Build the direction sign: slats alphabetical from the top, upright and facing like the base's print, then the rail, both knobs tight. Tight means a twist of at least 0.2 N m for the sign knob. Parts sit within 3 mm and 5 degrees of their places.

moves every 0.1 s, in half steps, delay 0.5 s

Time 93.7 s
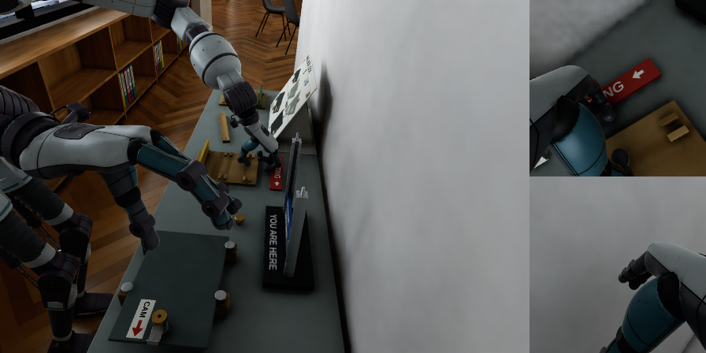C536 R485570322563574477570433475119t521486652i530630654m506630655e336603307 L508665489479598502402479506028t524476633i525409635m509445593e424557570

L564488494497502477500
L547492496497500481500
L523496497498500487500
hold
L500500500
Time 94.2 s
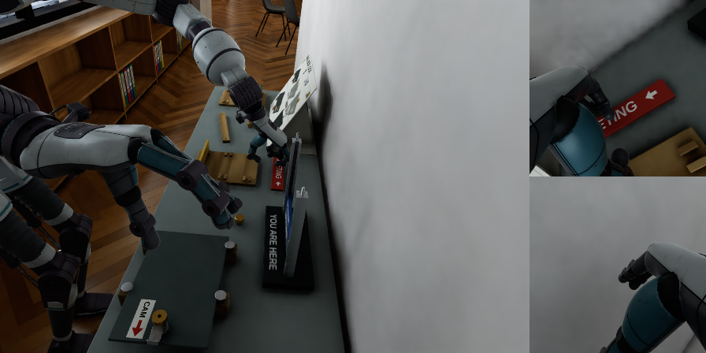C536 R485570322563574477570433475119t521486652i530630654m506630655e336603307 L518659488489599501401489507029t524476633i525407635m509445593e426555569

hold
hold
hold
L500512500
L499524503501500502500e504506491
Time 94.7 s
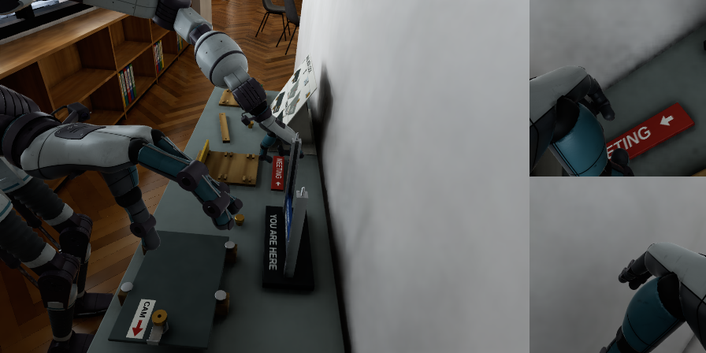C536 R485570322563574477570433475119t521486652i530630654m506630655e336603307 L527657487500600500400500508028t524476633i525408635m509445593e426558567

L498532501e505510488
L502530499e502514490
L500530500e500518491
L499524503
L500512500
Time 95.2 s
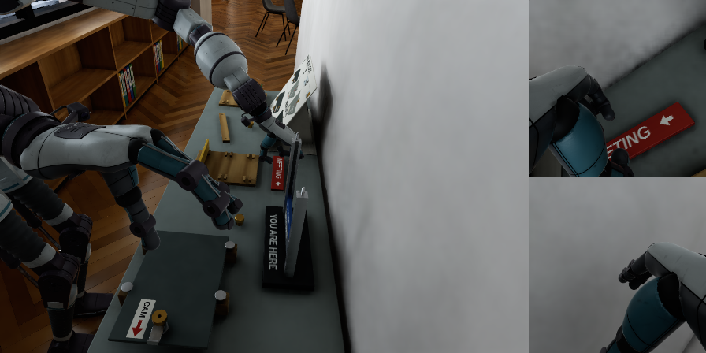C536 R485570322563574477570433475119t521486652i530630654m506630655e336603307 L526660487500600500400500508028t524476633i525408635m509445593e426559566

L500504500
hold
hold
L500502500
L500506500
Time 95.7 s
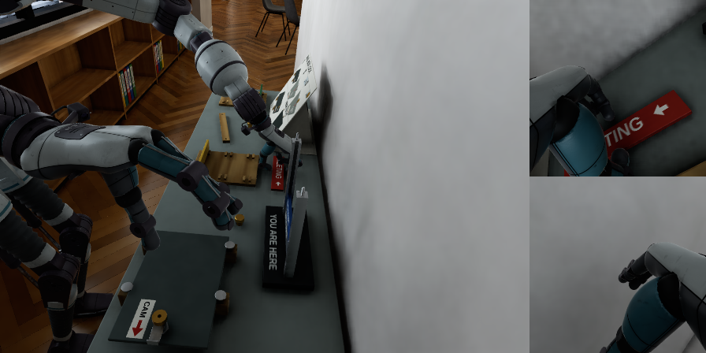C536 R485570322563574477570433475119t521486652i530630654m506630655e336603307 L527666488499600500400499508028t524476633i525408635m509445593e426562564

L500508500
L502508499
L502506499
L500508500
L498508501
L500500500i500499501
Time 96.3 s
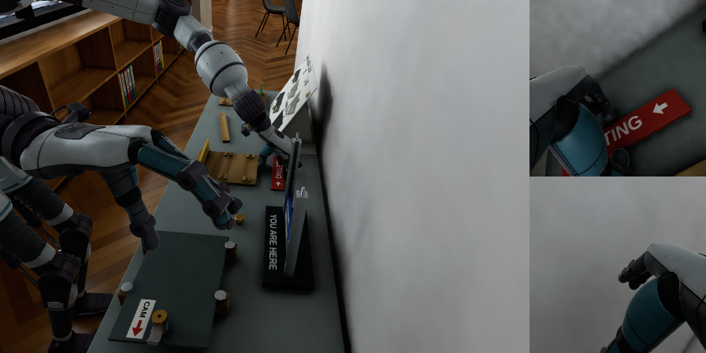C536 R485570322563574477570433475119t521486652i530630654m506630655e336603307 L526667488499600500400499508028t524476633i525408635m509445593e426562564

hold
hold
hold
hold
Li499499501
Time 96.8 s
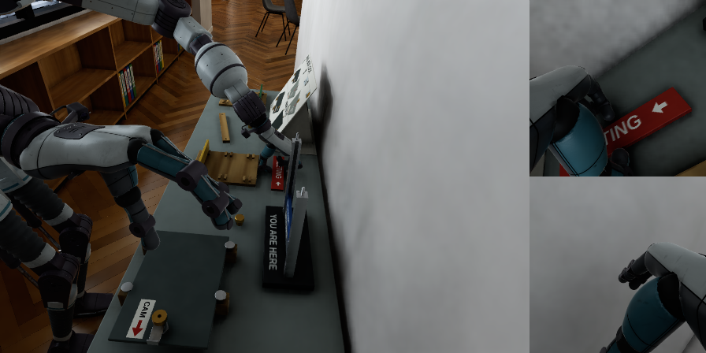C536 R485570322563574477570433475119t521486652i530630654m506630655e336603307 L527668488500600500400500508028t524476633i525409634m509445593e426563564

Lt500498500i500501501
L498502501t500495500i500505500
L498502501t500495500
Lt500496500i501505500
Lt500497500i501505500
Lt500501500i501505500
Lt500501499i500501499
Lt500498499i500502499m500500498
L500502500i500501499m500501496
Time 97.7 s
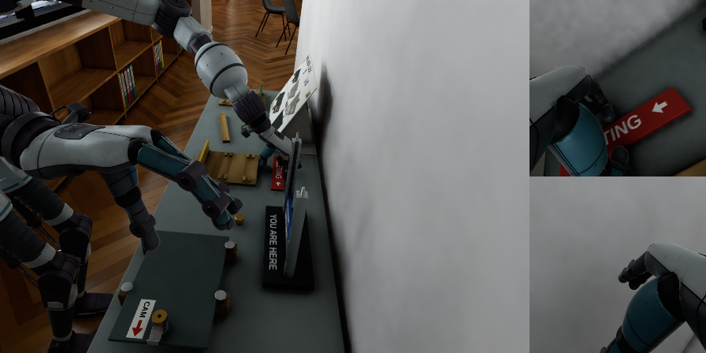C536 R485570322563574477570433475119t521486652i530630654m506630655e336603307 L527668488500600500400500508023t524472633i525412635m509445593e426563564

Lt500496499i500503499
L500502500m500500496
Lm500500496
hold
L502504499m500500497
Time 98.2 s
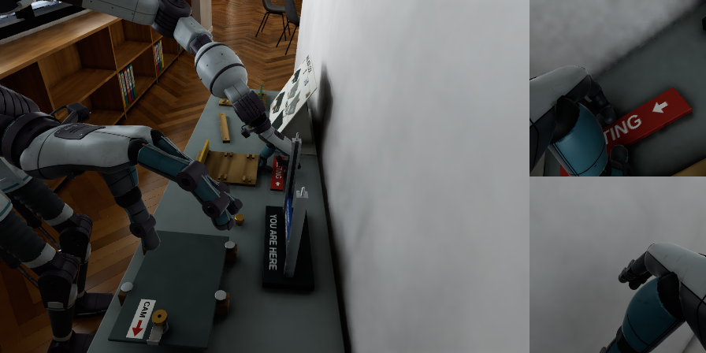C536 R485570322563574477570433475119t521486652i530630654m506630655e336603307 L527668488499600500400499508020t524471633i525415635m509446591e426563564

hold
hold
L500502500i500504499m500499498
hold
hold
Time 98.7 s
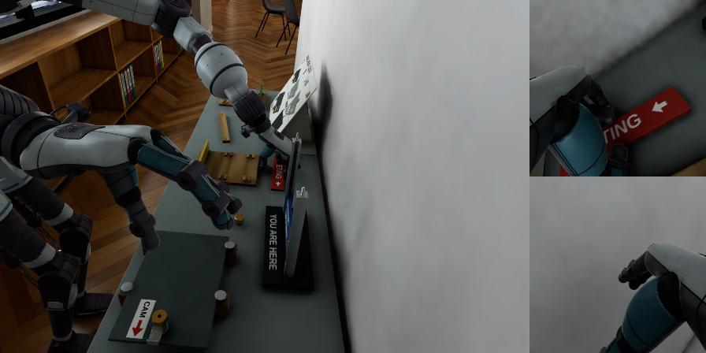C536 R485570322563574477570433475119t521486652i530630654m506630655e336603307 L527668488500600500400500508019t524470633i525415635m509446585e426563564

hold
L500494500
L500490500
L500484500
L500482500t501496499i501506499m500500499
L500478500
L500472500t501495498m500500498
L500462500
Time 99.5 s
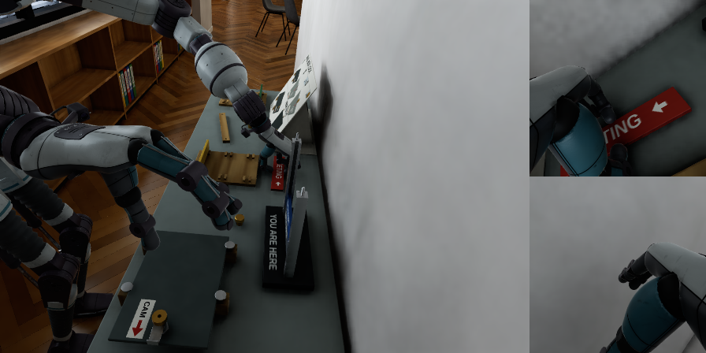C536 R485570322563574477570433475119t521486652i530630654m506630655e336603307 L527667488499600500400499508019t524470633i525415635m509445582e426563564

L501456502t500494498i501506498m500499498e503470510
L500458500
L500464500
L499480498
hold
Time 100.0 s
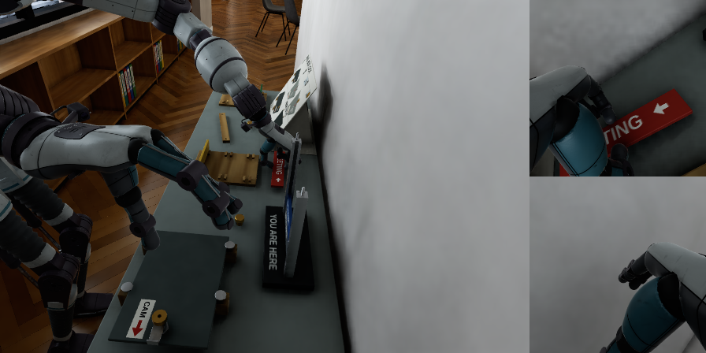C536 R485570322563574477570433475119t521486652i530630654m506630655e336603307 L527660487500600500400500508019t525470634i526416635m509445580e426560566

L500500500
hold
hold
hold
Rt500503501i500497501m500497500 L499480498501500497500
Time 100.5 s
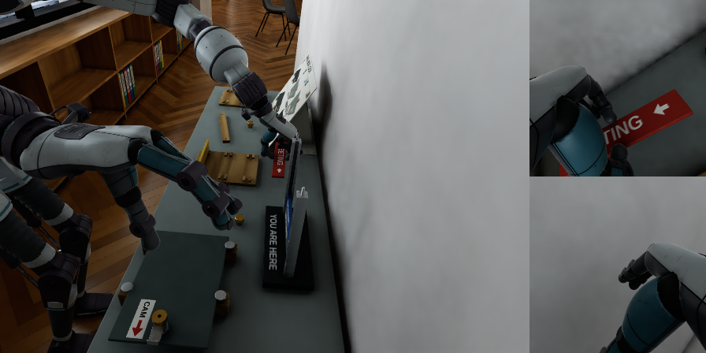C536 R485570322563574477570433475119t521486652i530630654m506630655e336603307 L527653487500600500400500508020t524470634i526416635m509444579e426555568

Rt500506501i500493501m500493500 L496458496500500496500
Rt500510501i500490501m500490500 L487436487500498487500e490478525
Rt500510500i500490500m500489500 L475432477501496475500e483488529
Rt500510500i500491500m500489500 L468442467501496466500e478510527
Rt500510500i500491500m500490500 L465456466502496463500e477530521
Rt500511500i500490500m500490500 L463474463501496462500e479544511
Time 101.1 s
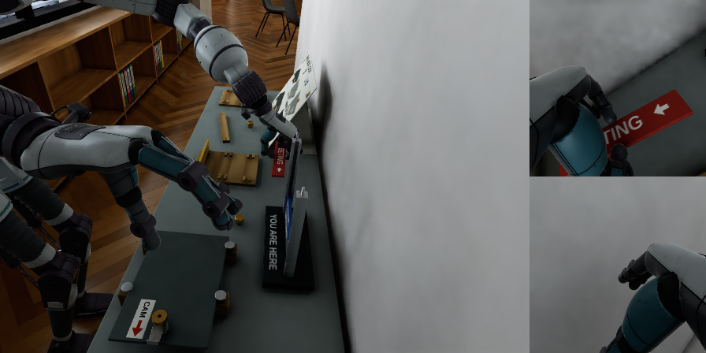C536 R485570322563574477570433475116t522489653i530626655m506627654e336603307 L526649487501600500400501508020t524470634i526416635m509444579e425554569

Rt500511500i500490500m500489500 L466480463500496460500e479550504
Rt500511500i500490500m500489500 L466480463500496460500
Rt500511500i500489500m500489500 L463484463501496462500
Rt500510500i500489500m500489500 L465484462503496461500
Rt500509500i500489500m500489500 L465484462502496459500e494554479
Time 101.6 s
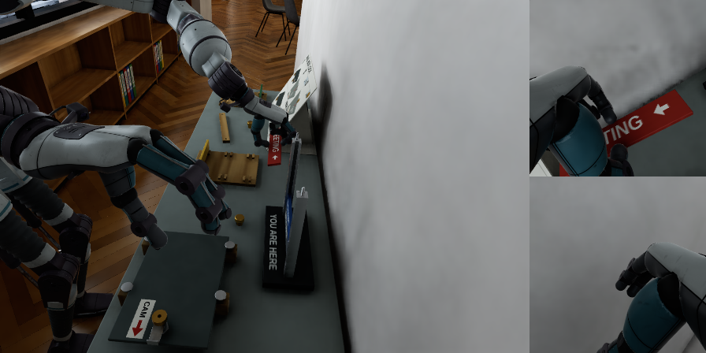C536 R485571322563574477570433475083t522506653i530609655m506610654e336603307 L520636480529596501404529504020t524470634i526416635m509444579e420557575

Rt500509500i500489500m500489500 L466486463500494460500e495550473
Rt500509500i500494500m500495500 L468486463500494460500e498550470
Rt500508500i500495500m500495500 L468484463502496459500e498550465
Rt500505499i500493499m500497499 L465488462503496461500e499550462
Rt500499500i500498500m500499500 L468486463502496459500e501548457
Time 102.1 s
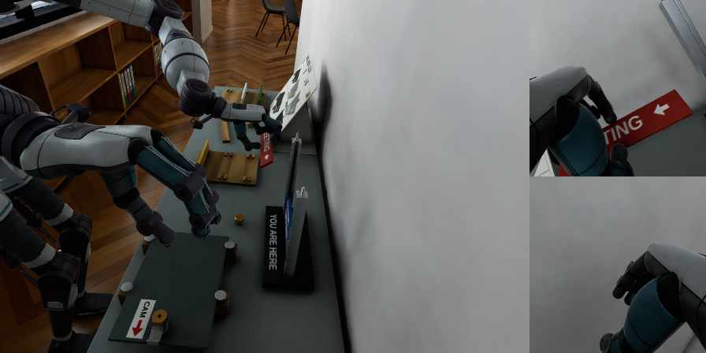C536 R485570322563574477570433475049t522522653i530592655m506592655e336603307 L512629471559580503420559501020t524470634i526416635m509444579e416570573

Rt500501500m500499500 L469486462500494460500e503546453
Rt500506499i500497499m500498500 L469488462500494460500e506544450
Rt500501500i500501500m500499500 L469488462502494459500e507540447
Ri500501500 L469486462502496459500e506536445
L469488462503496461500
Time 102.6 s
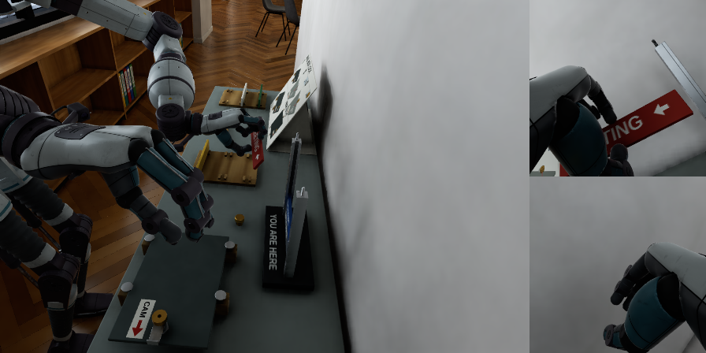C536 R485570322563574477570433475030t522532653i530581654m506584654e336603307 L505624461583555506445583499020t524470634i526416635m509444579e416582565

Rt500499500 L473486464501496462500e496544448
L474490466500496464500e483552453
L480492474500496473500e481548463
L487492482502496481500e485532474
L491498491502498490500e492518488
